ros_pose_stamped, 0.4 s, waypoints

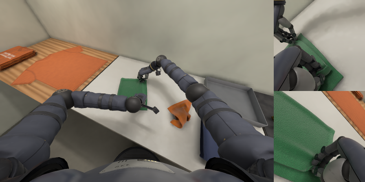R 659 -46 28, 1 6 -100, 11 99 6, 0, tips 17 42 123, 24 56 126, 5 57 126, -13 50 122, -28 52 110. L 434 -38 25, 6 -2 -100, -94 34 -6, 0, tips 15 -46 121, 19 -60 126, 3 -56 124, -13 -52 122, -28 -54 109. Base. Head 0 52. Camera 126 0 568, 62 0 -78, 0 -100 0
right_pose: {position: {x: 0.6595, y: -0.0462, z: 0.0284}, orientation: {x: 0.054, y: 0.998, z: 0.030, w: 0.001}}
right_gripper: {position: 0.0000}
right_thumb: {thumb_x: 0.0173, thumb_y: 0.0420, thumb_z: 0.1232}
right_index: {index_x: 0.0242, index_y: 0.0560, index_z: 0.1256}
right_middle: {middle_x: 0.0051, middle_y: 0.0571, middle_z: 0.1260}
right_ring: {ring_x: -0.0125, ring_y: 0.0497, ring_z: 0.1221}
right_little: {little_x: -0.0275, little_y: 0.0521, little_z: 0.1097}
left_pose: {position: {x: 0.4340, y: -0.0378, z: 0.0255}, orientation: {x: -0.573, y: 0.819, z: -0.026, w: 0.018}}
left_gripper: {position: 0.0000}
left_thumb: {thumb_x: 0.0149, thumb_y: -0.0457, thumb_z: 0.1209}
left_index: {index_x: 0.0187, index_y: -0.0598, index_z: 0.1258}
left_middle: {middle_x: 0.0033, middle_y: -0.0558, middle_z: 0.1242}
left_ring: {ring_x: -0.0126, ring_y: -0.0524, ring_z: 0.1221}
left_little: {little_x: -0.0280, little_y: -0.0539, little_z: 0.1092}
base: {forward: 0.0000, left: 0.0000, turn_left: 0.000}
head: {pan: 0.000, tilt: 0.901}

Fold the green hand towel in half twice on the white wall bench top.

right_pose: {position: {x: 0.6503, y: -0.0549, z: 0.0326}, orientation: {x: 0.054, y: 0.998, z: 0.030, w: 0.001}}
right_thumb: {thumb_x: 0.0199, thumb_y: 0.0738, thumb_z: 0.1059}
right_index: {index_x: 0.0197, index_y: 0.0371, index_z: 0.1171}
right_middle: {middle_x: 0.0046, middle_y: 0.0462, middle_z: 0.1209}
right_ring: {ring_x: -0.0125, ring_y: 0.0501, ring_z: 0.1219}
right_little: {little_x: -0.0274, little_y: 0.0527, little_z: 0.1097}
left_pose: {position: {x: 0.4248, y: -0.0424, z: 0.0300}, orientation: {x: -0.574, y: 0.818, z: -0.026, w: 0.018}}
left_thumb: {thumb_x: 0.0191, thumb_y: -0.0700, thumb_z: 0.1076}
left_index: {index_x: 0.0194, index_y: -0.0378, index_z: 0.1167}
left_middle: {middle_x: 0.0043, middle_y: -0.0478, middle_z: 0.1203}
left_ring: {ring_x: -0.0126, ring_y: -0.0513, ring_z: 0.1220}
left_little: {little_x: -0.0279, little_y: -0.0538, little_z: 0.1092}
